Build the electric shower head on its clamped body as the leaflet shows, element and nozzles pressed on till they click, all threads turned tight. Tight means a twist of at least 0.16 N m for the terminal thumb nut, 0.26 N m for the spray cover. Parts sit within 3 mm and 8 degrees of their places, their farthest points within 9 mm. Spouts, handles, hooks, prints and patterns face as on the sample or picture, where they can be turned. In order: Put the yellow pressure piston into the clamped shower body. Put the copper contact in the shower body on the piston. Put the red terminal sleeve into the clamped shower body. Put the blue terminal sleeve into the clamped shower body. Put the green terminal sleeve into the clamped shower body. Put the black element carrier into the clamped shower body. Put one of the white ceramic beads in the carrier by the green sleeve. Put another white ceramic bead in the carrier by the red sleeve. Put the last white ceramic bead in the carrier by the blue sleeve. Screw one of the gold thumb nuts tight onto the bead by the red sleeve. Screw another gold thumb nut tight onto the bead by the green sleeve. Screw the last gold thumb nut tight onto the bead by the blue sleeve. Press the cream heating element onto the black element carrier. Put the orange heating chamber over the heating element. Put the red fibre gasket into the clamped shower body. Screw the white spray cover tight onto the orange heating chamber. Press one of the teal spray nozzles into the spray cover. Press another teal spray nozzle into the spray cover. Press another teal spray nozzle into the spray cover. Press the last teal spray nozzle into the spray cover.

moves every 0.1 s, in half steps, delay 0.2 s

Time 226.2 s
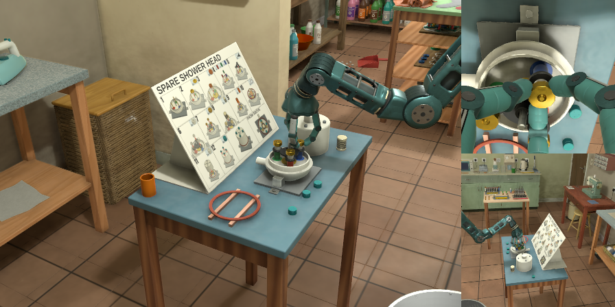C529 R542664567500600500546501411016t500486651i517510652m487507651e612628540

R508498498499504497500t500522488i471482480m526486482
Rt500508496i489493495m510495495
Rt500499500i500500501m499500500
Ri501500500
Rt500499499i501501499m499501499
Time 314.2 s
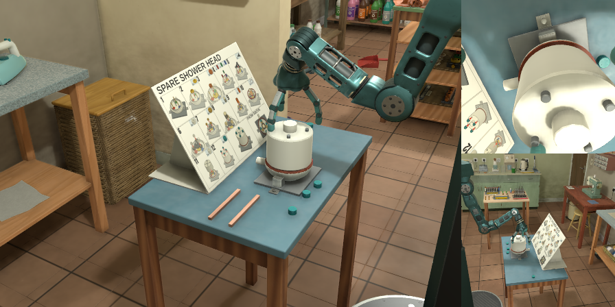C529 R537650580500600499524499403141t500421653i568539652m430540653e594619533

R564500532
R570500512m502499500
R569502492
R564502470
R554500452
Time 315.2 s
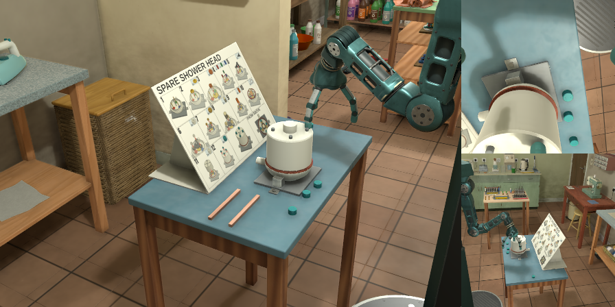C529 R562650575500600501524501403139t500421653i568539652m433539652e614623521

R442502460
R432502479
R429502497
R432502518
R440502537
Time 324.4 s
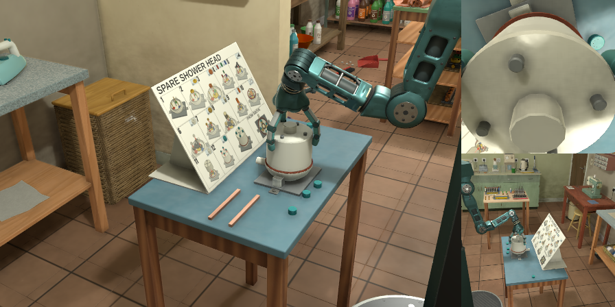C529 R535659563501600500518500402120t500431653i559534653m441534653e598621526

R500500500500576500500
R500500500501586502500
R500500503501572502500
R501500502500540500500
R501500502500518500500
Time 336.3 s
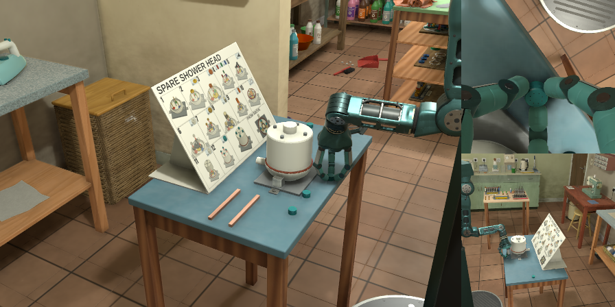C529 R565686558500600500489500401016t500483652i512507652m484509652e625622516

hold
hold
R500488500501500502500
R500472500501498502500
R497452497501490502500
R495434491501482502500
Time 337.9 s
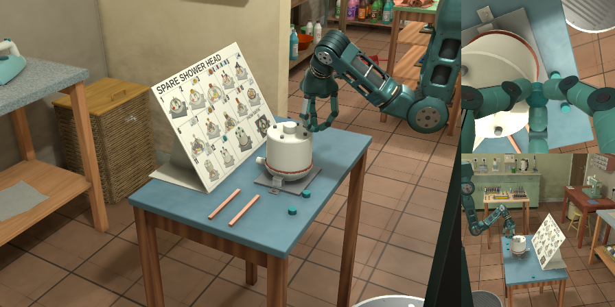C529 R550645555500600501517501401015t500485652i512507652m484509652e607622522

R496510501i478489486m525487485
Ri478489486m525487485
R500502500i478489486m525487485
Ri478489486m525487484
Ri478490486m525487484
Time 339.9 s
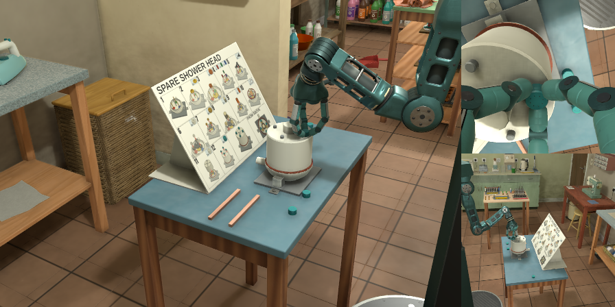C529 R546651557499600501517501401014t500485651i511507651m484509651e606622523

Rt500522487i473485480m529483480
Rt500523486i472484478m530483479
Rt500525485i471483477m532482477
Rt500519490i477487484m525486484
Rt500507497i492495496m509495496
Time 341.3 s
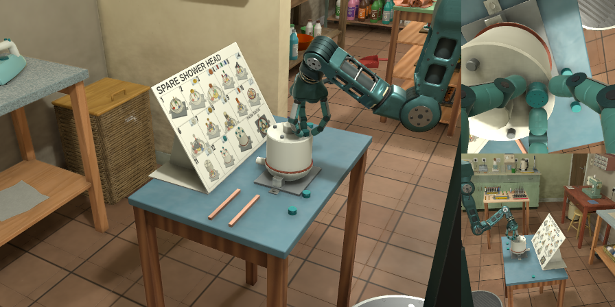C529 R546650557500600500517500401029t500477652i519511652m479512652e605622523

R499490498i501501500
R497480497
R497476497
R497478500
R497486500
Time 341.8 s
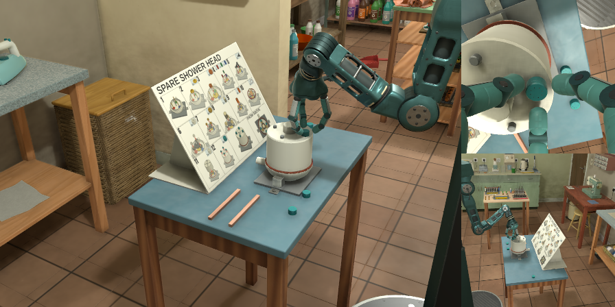C529 R545647556500600500517500401030t500477653i520512652m479512652e604622523

hold
hold
hold
R501494502t500494500i505503500m496503500
R501488502500502500500t500488500i510506500m491505500
Rt500486500i512507500m488507500
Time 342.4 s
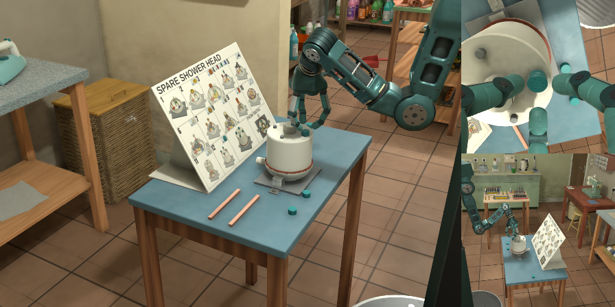C529 R545645556500600500517500401031t500476653i521512652m479512652e602622524

R501498502500502500500t500491500
R501500502500502500500m495503500
hold
hold
hold
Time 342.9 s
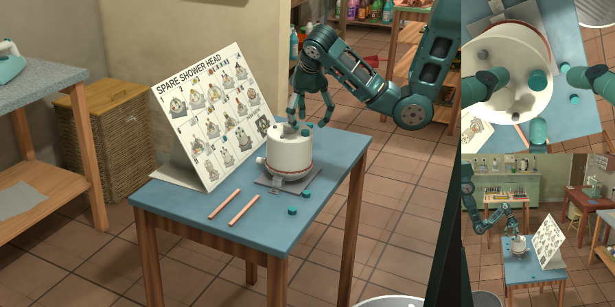C529 R545643557500600500515500401060t500462653i533519652m467519653e601621524

R500496500
R500482500e500482500
R500466500e502464499
R500460500e502456499
R502466499e502464499
R502480499e502478499
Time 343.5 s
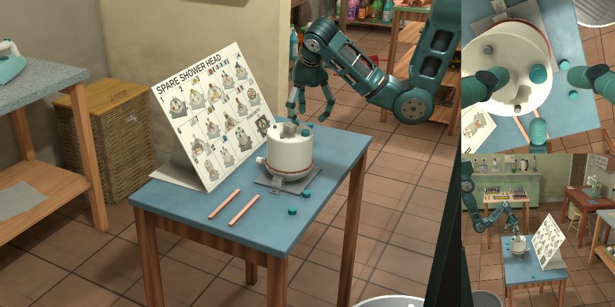C529 R545637557500600500515500401060t500462653i533519652m467519653e601615524

hold
hold
hold
hold
R505508493500504500500
R511518485500510500500
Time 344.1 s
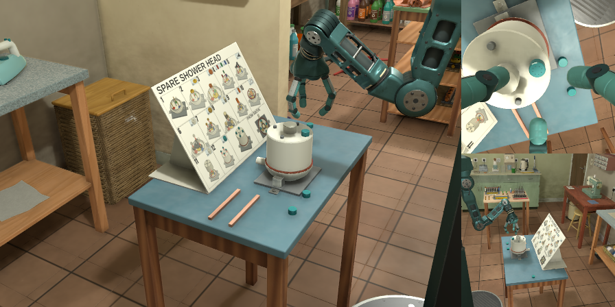C529 R545635557500600500515500401060t500462653i533519652m467519653e602613524

R522532474500518500500
R532544463500524500500
R534560453500530500500
R529574447500534500500
R510584447500536500500
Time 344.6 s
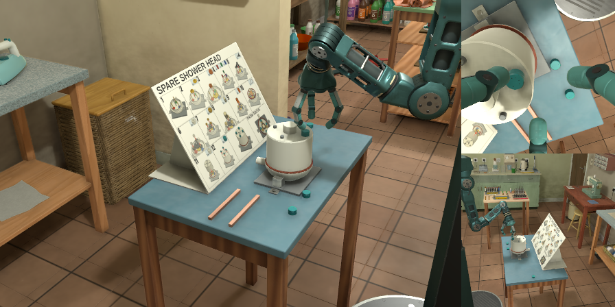C529 R551645549500600500497500400060t500462653i533519652m467519653e611614521

R490590451499534498500
R474590457498532501500
R465588462498528501500
R463578471498520501500
R468566480500512500500
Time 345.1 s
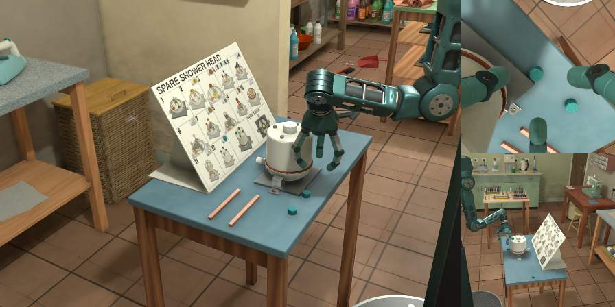C529 R549668536500600500468500405060t500462653i533519652m467519653e609614520

R480548488
R490532495
R499516498
hold
hold
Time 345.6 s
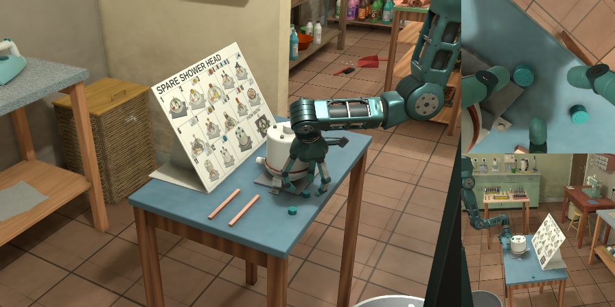C529 R544680533500600500463500407060t500462653i533519652m467519653e603613519

hold
R498508501
R498518501
R500524500
R500524500
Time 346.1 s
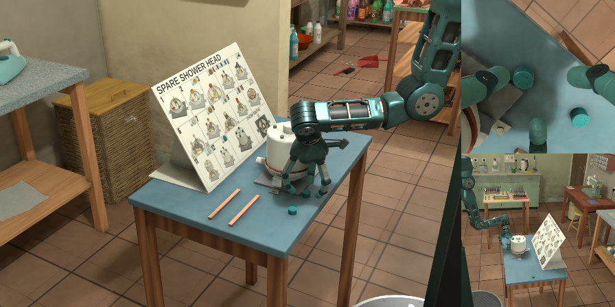C529 R544682533500600500463500407060t500462653i533519652m467519653e602613519

R497520497
R495514491
R493506488
R491502486
R491500484
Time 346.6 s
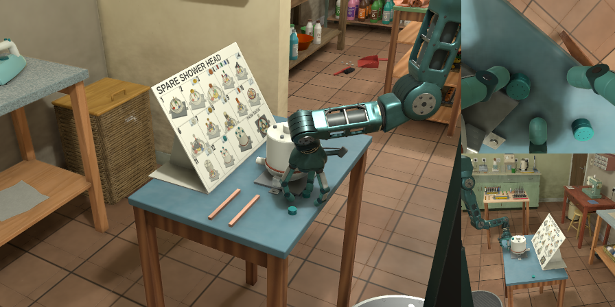C529 R543686532500600500463500407060t500462653i533519652m467519653e600613519

R493500485
hold
R497500497
hold
hold
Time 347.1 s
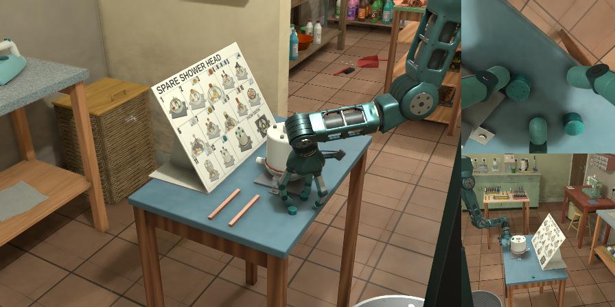C529 R541687529500600500463500407060t500462653i533519652m467519653e599612518

hold
R500488500
R501478502
R501476502
R500478500
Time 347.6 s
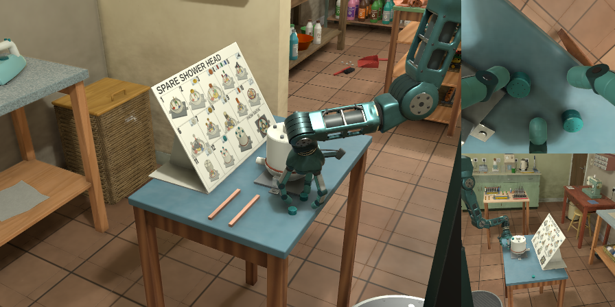C529 R541684529500600500463500407060t500462653i533519652m467519653e599612518

R500486500
hold
hold
R504494507500508500500t500503500i498499500m503499500
R506486516498516501500t500509500i493496500m507496500
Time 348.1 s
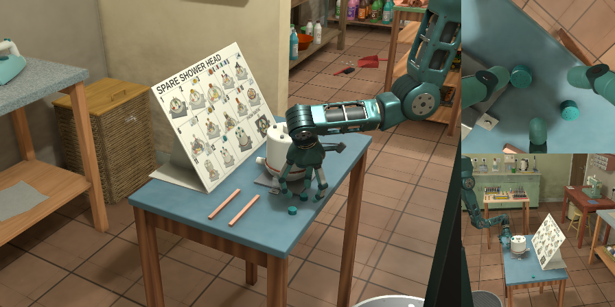C529 R541681529500600500463500407060t500462653i533519652m467519653e600612518

R505482522498522501500t500512500i490494500m511494500
R504484523500522500500t500506500i491495500m506497500
R500498516500516500500t500505500i496498500m505497500
R501514507t500503499i498499499m503498499
R501514502t500510496i490494495m512493495
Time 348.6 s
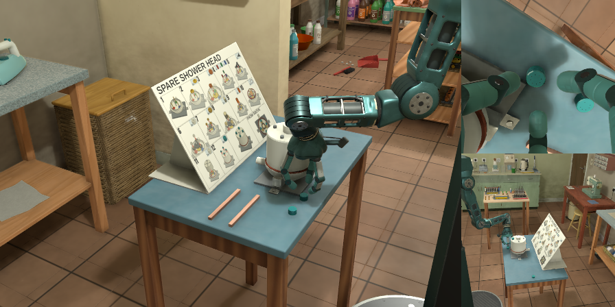C529 R542678534499600500448499414038t500473653i524514652m476514653e599612520

Rt500503499i497498499m503498499
Rt500506498i492495497m508496497
Rt500497502i503502502m497502502
R500502500t500495502i504502503m495503502
R499512498
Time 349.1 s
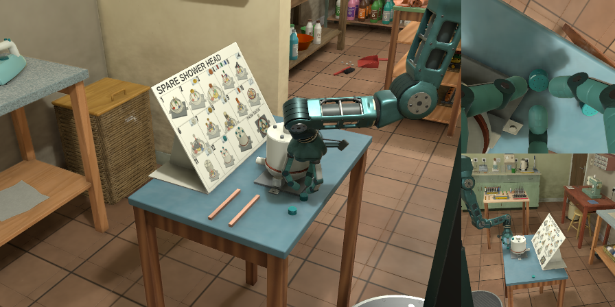C529 R543680534499600500448499415022t500480651i517510650m484509650e599612520

R497524497
R499528498
R500526500
R500516500
hold
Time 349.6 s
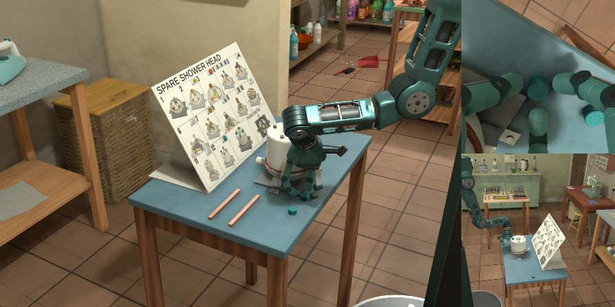C529 R542686534500600500448500415033t500475652i521512653m478513652e598612520

hold
hold
Rt500505500i495497500m503498501
hold
Rt500505500i495497500m504498500
Rt500505500i495497500m505497500
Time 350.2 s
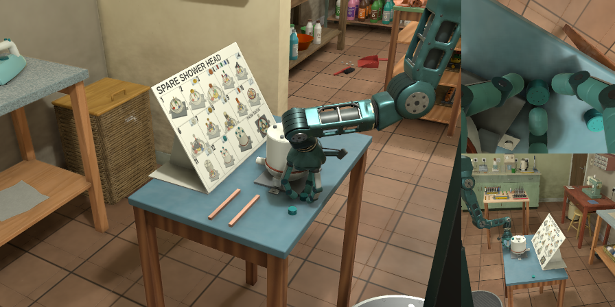C529 R542686534499600500448499415027t500478652i518510653m480512653e598612520

Rt500505500i495497500m505497500
Rt500505500i495497500m505497500
Rt500505498i493496497m507496497
Rt500515492i481489487m519489488
Rt500523486i470483477m529483478
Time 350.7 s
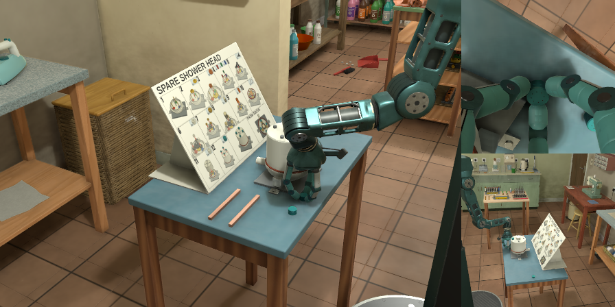C529 R542686534499600500448499415018t500483653i514508654m484509654e598612520

Rt500526484i468482474m531482475
Ri469482475m530482476
Rt500520488i475485482m524486483
Rt500518490i478487485m521488486
hold
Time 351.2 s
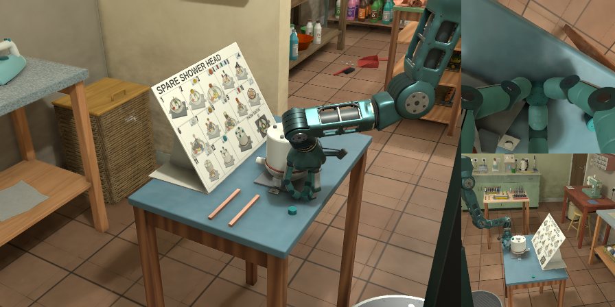C529 R542686534499600500448499415015t500484652i513507652m486508652e598612520

hold
R500488500502500499500
R496476498502498499500
R487466490502490499500
R474456485503480500500
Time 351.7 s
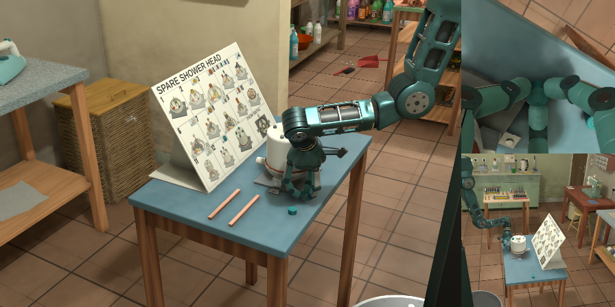C529 R542684534500600500448500414015t500483652i513507652m485508652e598612519

R458442478500470500500
R447430477499462498500
R447416490499458498500
R455408509499456498500
R467408533498456501500
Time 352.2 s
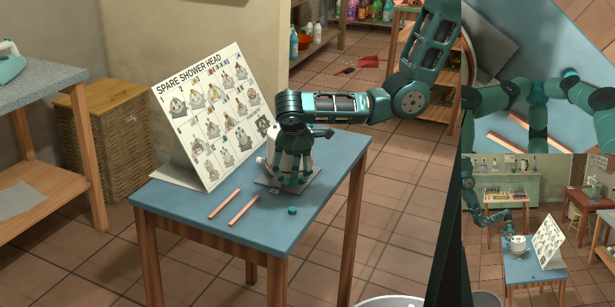C529 R531667529500600501474501403015t500483652i513507652m485508652e592611518

R483410551500456500500t500521488i475485481m524485483
R499414561500456500500t500523486i472483478m527484480
R507420564500456500500t500525484i470482475m530482477
R513432559500462500500t500525485i470482476
R514444548502468499500i470482476m529482478
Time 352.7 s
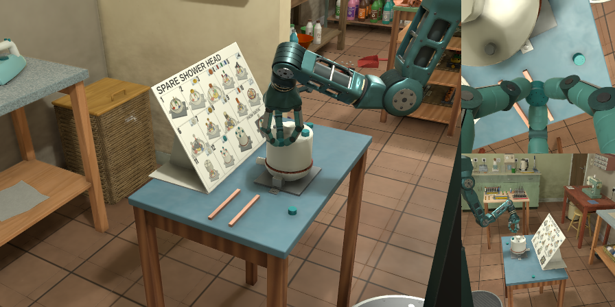C529 R527643542500600500515500401015t500484652i513507652m486508652e591610521

R511460532502476499500i470482476m529482478
R507474520500486500500
R503488510500494500500
hold
R500500500
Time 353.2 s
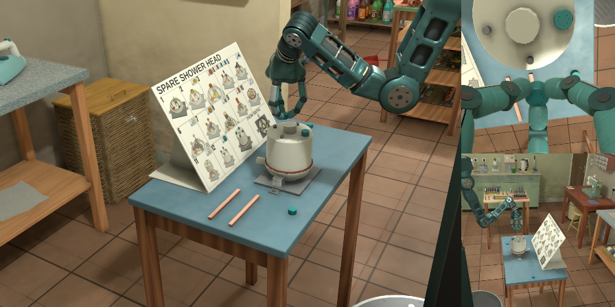C529 R530634550500600500533500406015t500484652i513507652m486508652e591610524

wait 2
R500510500e500510500
R500526500e500526500
R500538500i470481476m529482478e500540500
R500540500i470481476m529482478e500542500
R500528500i470481476m529482478e500532500
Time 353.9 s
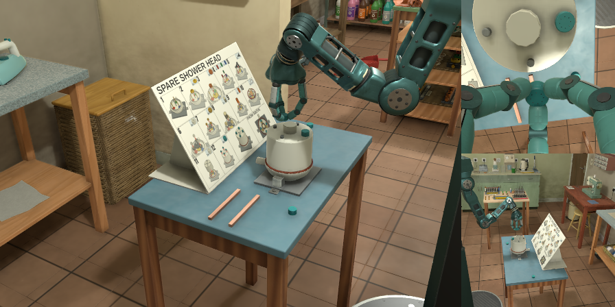C529 R530637550500600500533500406015t500484652i513507652m486508652e591615524

R500512500i470481476m529482478
Ri470481476m529482478
Ri470481476m529482478
Ri470481476m529482478
Ri470481476m529482478
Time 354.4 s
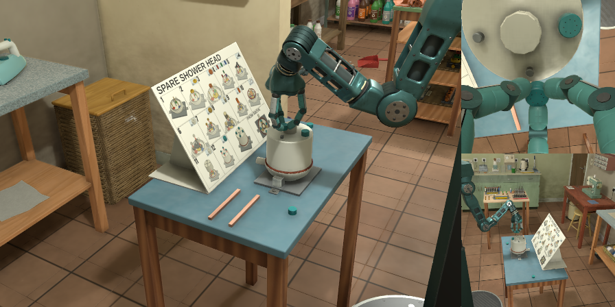C529 R530642550500600500533500406015t500484652i513507652m486508652e591619524

R500502500500498500500i470481476m529482478
R500502506500496500500i471481476m529482478
R496504511500496500500i471481476m529482478
R495506512500494500500i471481476m529482478
R495508510500494500500i471481476m529481478
R498512504500496500500i471481476m529481478
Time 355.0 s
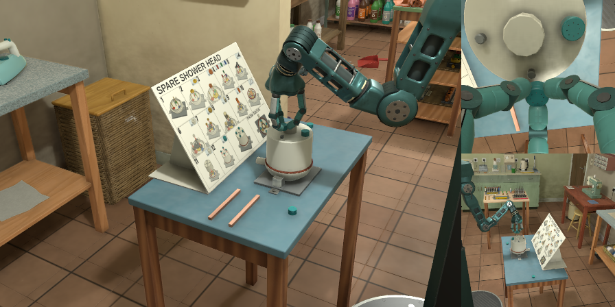C529 R529643552500600500535500406015t500484652i513507652m486508652e591619525

R500514503i471481476m529481478
R500510500i471481476m529481478
Ri471481476m529481478
Ri471481476m529481478
Ri471481476m529481478
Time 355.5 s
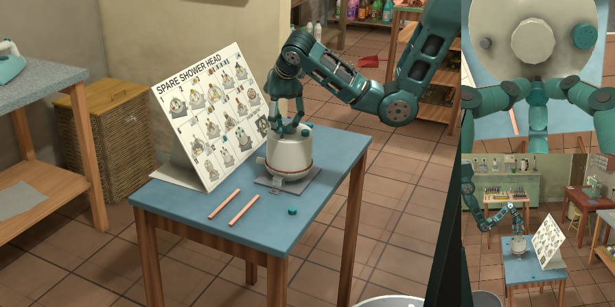C529 R529646553500600500538500407015t500484652i513507652m486508652e592619525

R501502502i471481476m529481478
R501508502i471481476m529481478
R504516502i471481476m529481478
R503518500i471481476m529481478
R501518502i471481476m529481478
R500520500i471481476m529481478
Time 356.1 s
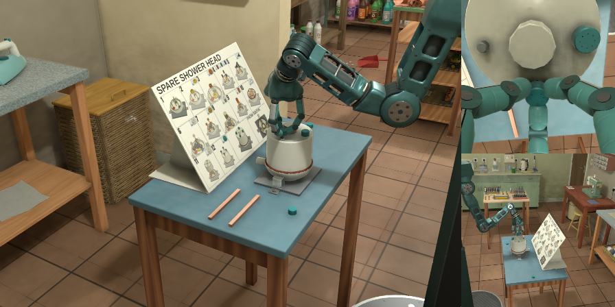C529 R529648553500600500538500407015t500484652i513507652m486508652e594620524

R500524500i471481476m529481478
R502528499i471481477m529481478
R500530500
R500530500
R500524500
